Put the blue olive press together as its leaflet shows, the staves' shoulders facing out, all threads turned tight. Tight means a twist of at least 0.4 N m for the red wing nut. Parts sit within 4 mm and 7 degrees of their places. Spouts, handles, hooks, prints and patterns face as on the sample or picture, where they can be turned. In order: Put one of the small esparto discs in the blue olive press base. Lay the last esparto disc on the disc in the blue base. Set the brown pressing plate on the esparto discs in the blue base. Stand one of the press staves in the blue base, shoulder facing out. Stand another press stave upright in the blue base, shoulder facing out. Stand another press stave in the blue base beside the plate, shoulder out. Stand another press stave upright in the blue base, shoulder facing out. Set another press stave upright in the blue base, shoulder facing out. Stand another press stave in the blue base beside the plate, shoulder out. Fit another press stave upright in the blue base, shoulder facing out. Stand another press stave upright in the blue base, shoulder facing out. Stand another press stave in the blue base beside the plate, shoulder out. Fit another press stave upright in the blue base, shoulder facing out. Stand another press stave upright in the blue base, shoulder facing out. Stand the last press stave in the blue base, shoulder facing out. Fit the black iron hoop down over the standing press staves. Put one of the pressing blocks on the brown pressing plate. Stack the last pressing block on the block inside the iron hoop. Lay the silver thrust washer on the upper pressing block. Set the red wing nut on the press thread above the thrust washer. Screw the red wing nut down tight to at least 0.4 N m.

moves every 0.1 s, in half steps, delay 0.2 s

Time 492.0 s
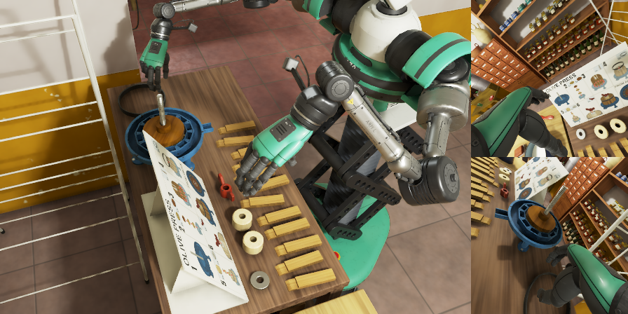C547 R449721538499600500471500404055t515512624i524582625m506582625r490540566l479539559e527674602 L525657390500600500589500547096t515512623i521394624m504394625r487393622l472396602e608666392

hold
hold
hold
Li501500500r500505501
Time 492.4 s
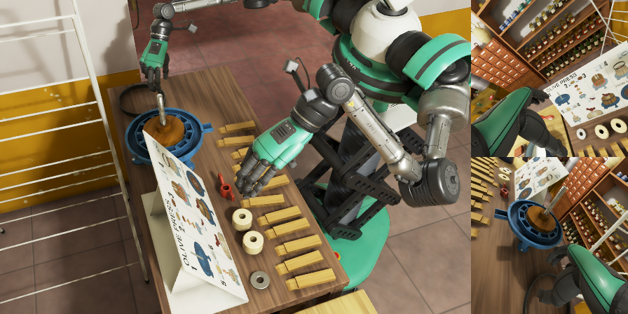C547 R449721538500600501471501404055t515512624i524582625m506582625r490540566l479539559e527674601 L525657390500600500588500547096t515512623i521394624m504394625r487393622l472396602e608666392

Lm501500500r500528499l501515506
Li502500500m502500500r501560478l505546502
Lr502559452l507563477
Lr504534448l506547454
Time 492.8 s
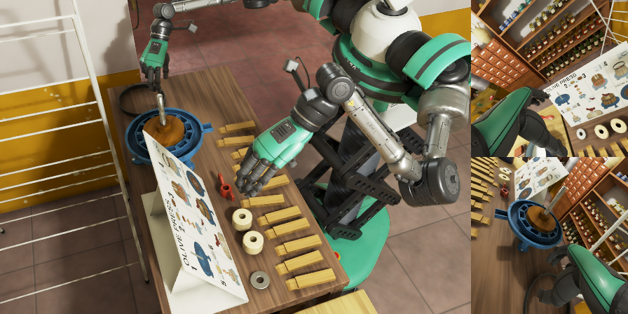C547 R449721538500600501471501404055t515512624i524582625m506582625r490540566l479539559e527674601 L525657390500600500588500547096t515512623i522394624m505394625r487412622l473405607e608666392

Ll503519458
Ll500500480
Lr500499497l501500496
Rt500505500i500496500m500496500 L500502504500502500500t500496501i501507501m500504500r500500499l501499497
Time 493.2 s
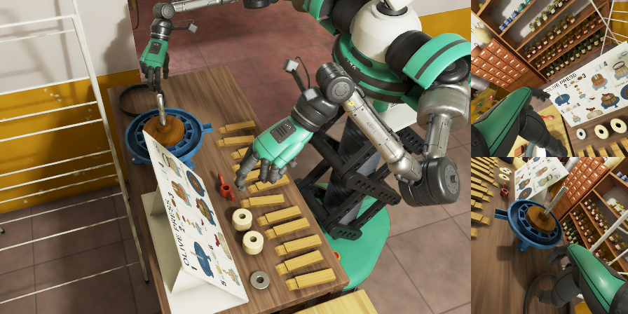C547 R449721538500600501471500404055t515512624i524582625m506582625r490540566l479539559e527674602 L525657390500600500588500547096t515512623i523394624m506394625r490460568l478462564e608666392

Rt500510500i500490500m500490500 L500508513500506500500t500490501i501513501m500510500r500500499
Rt500512500i500488500m500488500 L499518530500512500500t500489501i500514501m500512500
Rt500511500i500488500m500488500 L498530550500520500500t500487500i500512500m500512500
Rt500501500i500499500m500499500 L497544571500528500500t500488500i500511500m500512500
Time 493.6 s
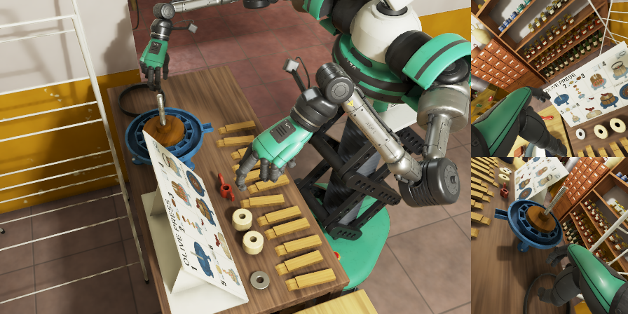C547 R449721538500600501471501404042t515518624i524575626m506576625r490540566l479539559e527674601 L525658391500600500590500544088t515505624i524405626m506401625r490460566l479461560e609668392

Rt501508499i500496499m500496499r500500499l500500499 L497552584500534500500t500487500i500511500m500512500
Rt500501500i500498500m500497500r500500501l501500500 L496556591500536500500t500487500i500511500m500512500
Rt500503500r500500501 L495558594500536500500t500488500i500505500m500512500
Rt500504499i500498499m500498499r499500500 L496558596502538499500t500496500i500505500m500505500
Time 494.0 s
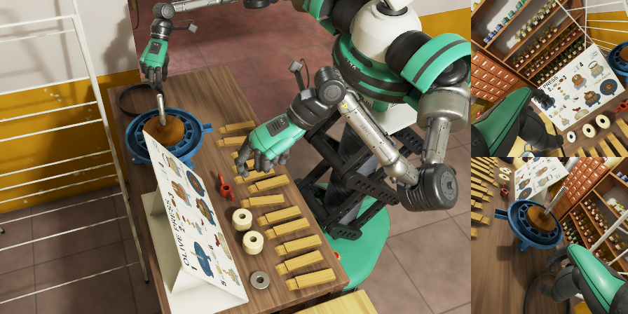C547 R449721538500600501471501404027t515526624i524568625m506568625r490540565l479539559e527674601 L524668406500600500597500525058t515490624i524419626m506416625r490460566l479461560e610675394

Rt500499500i500499500m500499500r499500500 L498558595502538499500t500498500i500503500m500505500
Rt500502500i500498500m500498500 L497558593500538500500t500501500i500501500m501500500
Rt501509498i499495499m500495499r500501498l500500498 L495560594500538500500t500494499i500503499m500504499r500500499l500500499
Rt501516496i499492498m500492497r500500497 L495560594502538499500t500499500i500501500m500501500r499500500l500501500
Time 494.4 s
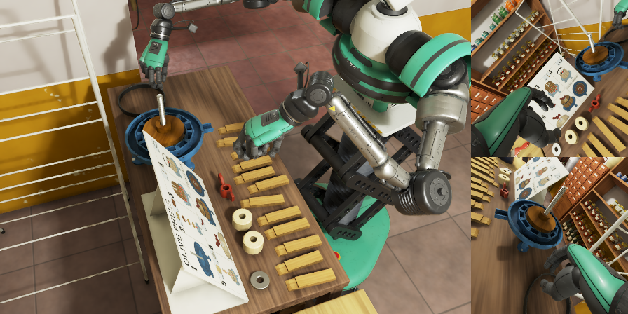C547 R449721538500600501471501404022t515528624i524566625m506565625r490540566l479539559e527674601 L523680426500600500600500498043t515483624i524425626m506425625r490460566l479461560e610682397

Rt500497501i500502501m500502501r500500501l500500501 L497558593502538499500t500496500i500503500m500502500r500500499
Rr500500502 L497558593501536502500t501489498i499506499m500506499r500500498l500500498
Rm500506502 L497558593501536502500t499500500i500499500m501500500r500500501l500499500
L495558594500538500500t499503500i500498500m500498500r500500501
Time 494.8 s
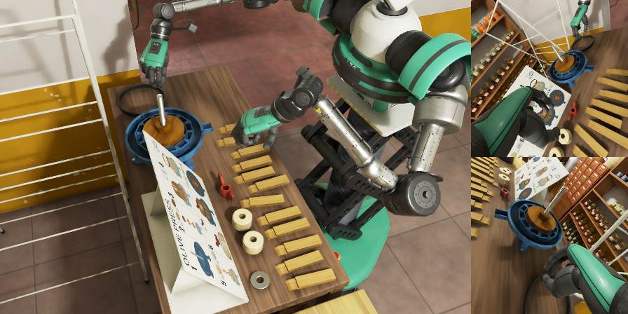C547 R449721538500600501471501404012t516535623i523562625m506562624r490540565l479539559e527674601 L522693446500600500596500471037t515479624i524428625m506427625r490460565l479461560e607689402

L495558594500538500500t499506501l500500501
L495558594500536500500i500499500
L497558593503536501500
L497558593503538501500
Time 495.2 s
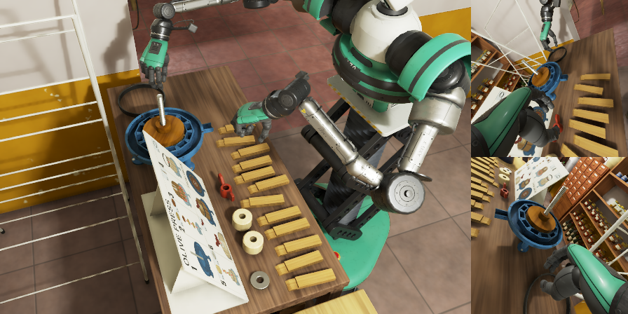C547 R449721538499600501471501404023t515528624i523565626m506566625r490540566l479539560e527674601 L522705466500600500584500446038t515479624i524427625m506426625r490460566l478461560e602695409

L497558593500538500500
L497556593500538500500
L495558594501536502500
L495558594501536502500
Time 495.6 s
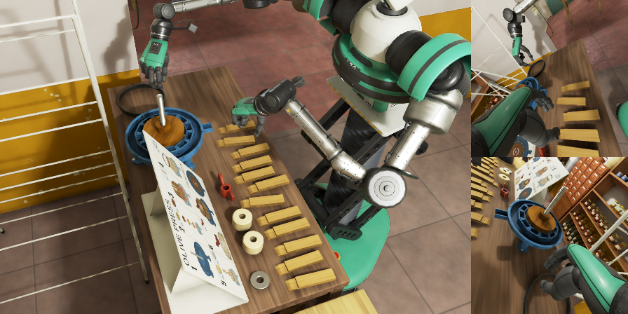C547 R449721538499600501471501404023t515528624i523565626m506566625r490540566l479539560e527674602 L521717485500600500567500425039t515480624i523427625m506426625r490460566l478461560e595700418

L497558593500536500500
L498556590500536500500
L497552584501534502500
L497542571503528501500
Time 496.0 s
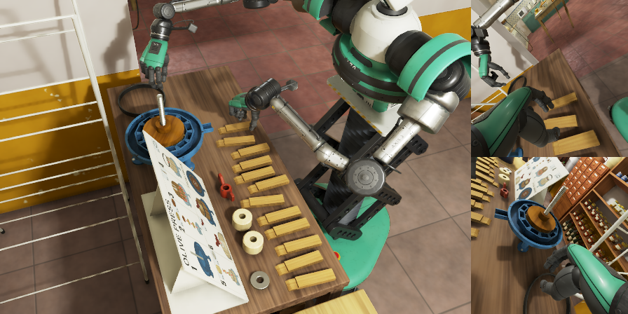C547 R449721538499600501471501404023t515528624i523565626m506566625r490540566l479539560e527674601 L520729505500600500545499411039t515480624i523427625m506426625r490460566l478461560e588702430

L499528547503518501500
L500516527500510500500
L501506511500504500500
hold
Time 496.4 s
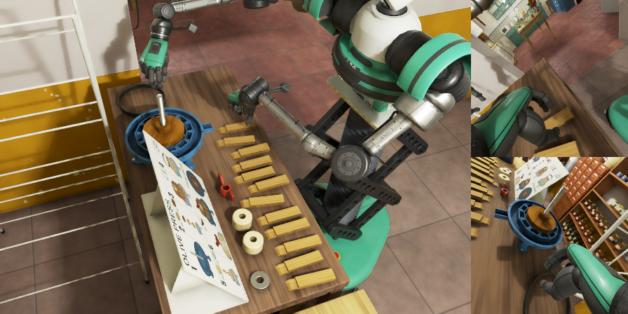C547 R449721538500600501471500404023t515528624i523565626m506566625r490540566l479539560e527674601 L519737518500600500528500404039t515480624i523427625m506426625r490460566l478461560e584703438

hold
hold
hold
hold
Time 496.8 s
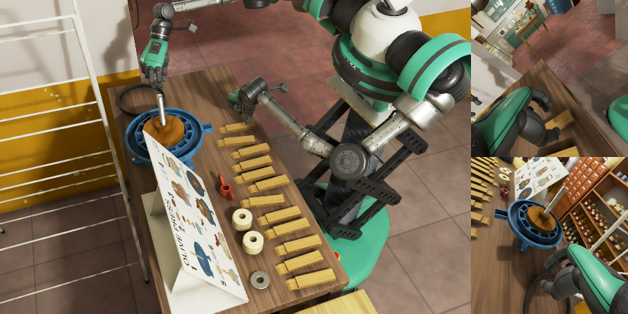C547 R449721538500600501471500404023t515528624i523565626m506566625r490540566l479539560e527674602 L520738518500600500527500404039t515480624i523427625m506426625r490460566l478461560e584703438

hold
L500504500
L499510498
L499518498
L501524497
L501526497
L499526498
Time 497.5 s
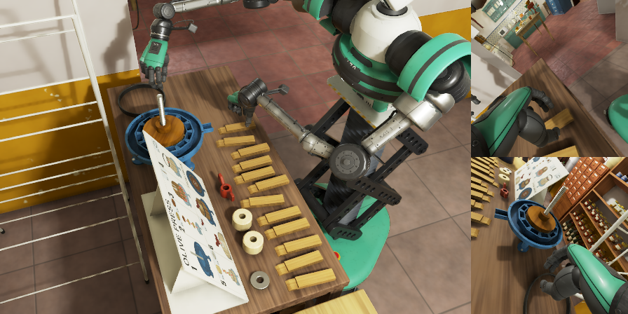C547 R449721538500600501471500404023t515528624i523565626m506566625r490540566l479539560e527674601 L519741518500600500527500404039t515480624i523427625m506426625r490460566l478461560e585704438

L499522498
L500518500
L500512500
L500506500
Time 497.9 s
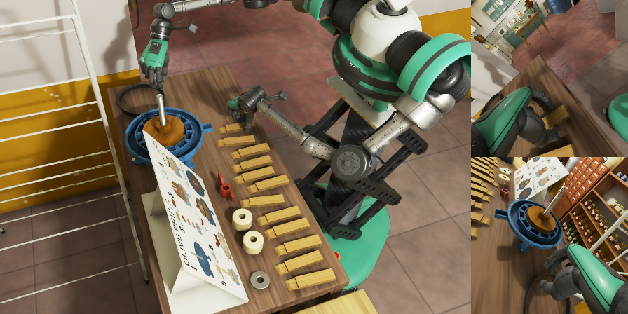C547 R449721538500600501471500404023t515528624i523565626m506566625r490540566l479539560e527674601 L519746518500600500527500404039t515480624i523427625m506426625r490460566l478461560e586705439

hold
hold
Lt500494500i500505500m500505500
Lt500489500i500510500m500511500
Lt501497500i500501500m500501500
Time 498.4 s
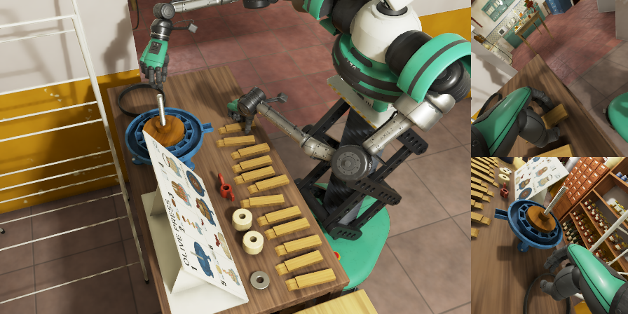C547 R449721538500600501471500404023t515528624i523565626m506566625r490540566l479539560e527674602 L519747518500600500527500404037t515479624i523428625m506427625r490460566l478461560e586705439

Lt501492498i500502499m500502499r500499498l501500498
Lt501491498i500503499m500502499r500500497
Lm500504499l501499497
Lm500504499r500500497
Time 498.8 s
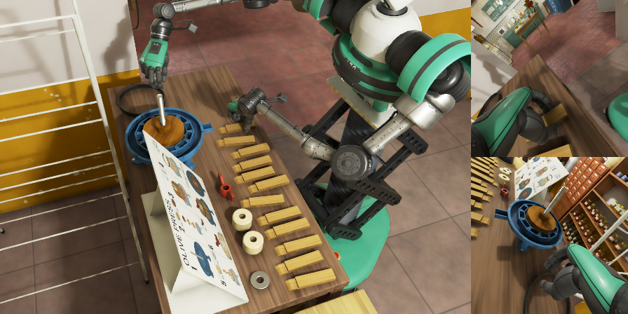C547 R449721538500600501471500404023t515528624i523565626m506566625r490540566l479539560e527674602 L519747518500600500527500404025t515472624i524432625m506432625r490460564l479461558e586705439

Lr500500497l501500498
Li499504499r500500497l500500498
Lr500500497l500500498
hold
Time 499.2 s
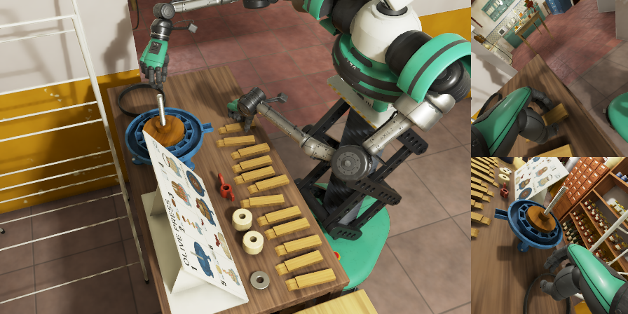C547 R449721538500600501471500404023t515528624i523565626m506566625r490540566l479539560e527674602 L519747518500600500527500404025t515472624i524432625m506432625r490460561l479460555e586705439

Lr500499497l500499498
hold
hold
R507494492499496498500 L500494500r500499498l500499498
R515484481496490497500 L500486500
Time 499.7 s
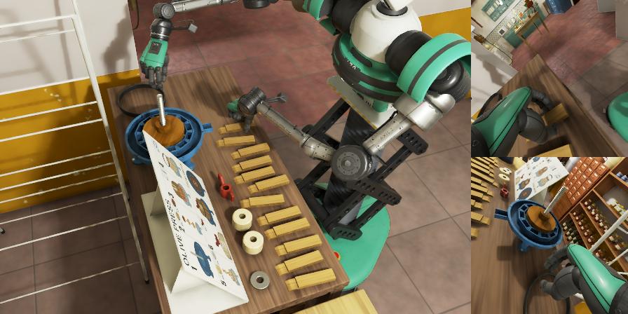C547 R449721538500600501471500404023t515528624i523565626m506566625r490540566l479539560e527674602 L519747518500600500527500404025t515472624i523432625m506432625r490459558l478459553e586705439

R529470463496482496500 L500468500501502502500
R541458448492476493500 L501450497502504504500r499498499
R552450434491470491500 L502430495504506507500
R557446427490466489500 L501422488506508513500
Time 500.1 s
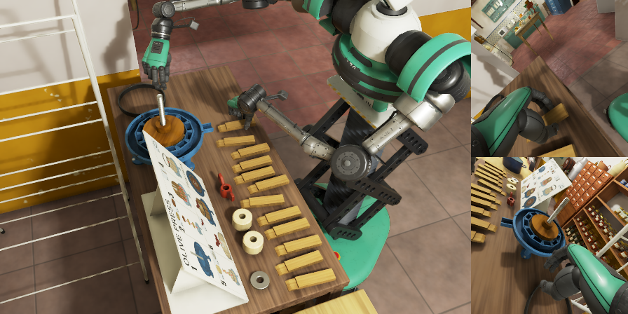C547 R455715531503600497482498402023t515528624i523565626m506566625r490540566l479539560e525674600 L519741518499600501526501403025t515472624i523432625m506432625r490458556l478458551e585704438

R559442426488464490500 L499426476510514520500
R559444426488464490500 L497436462512520530500
R558444424490464489500 L494452447516526537500
R558442424489464487500e471500445 L494466438519532542500
